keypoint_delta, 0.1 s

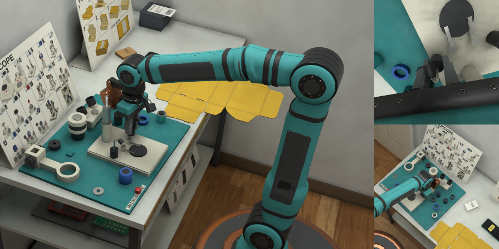R -75 1096 1336, 0 100 0, -52 0 -86, 25. Camera 1158, 6 62 78, 100 -10 0

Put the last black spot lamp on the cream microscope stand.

R500505500488500479513500521
